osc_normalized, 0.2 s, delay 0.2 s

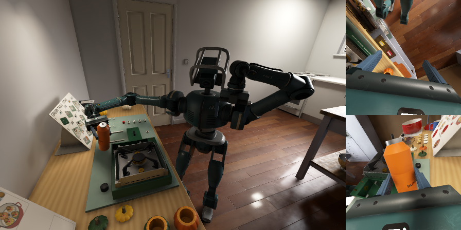R 511 -414 179, 41 85 -35, 90 -44 -1, 55. L 309 171 327, 0 0 -100, 0 100 0, 110. Base. Camera 991 194 618, -83 -37 -42, -42 91 2

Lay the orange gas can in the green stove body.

[-0.065, 0.056, 0.033, -0.151, 0.044, 0.154, 0.19, 0.000, 0.000, 0.000, 0.000, 0.000, 0.000, -1.00, 0.000, 0.000, 0.000]
